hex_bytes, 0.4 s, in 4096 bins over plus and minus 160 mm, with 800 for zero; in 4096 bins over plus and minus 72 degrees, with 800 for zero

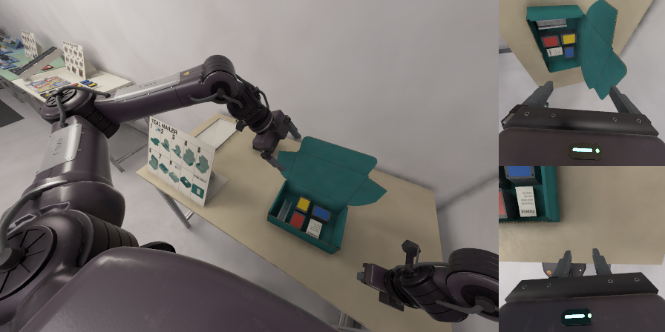R 346 576 64, 9 98 18, 90 0 -43, 40. L 122 356 371, 65 76 -2, 46 -37 81, 110. Base. Head 26 49. Camera 718, 0 75 66, 100 0 0

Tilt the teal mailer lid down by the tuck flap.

7FB80B801800800800A1C8038B085A800800800000800800800800800
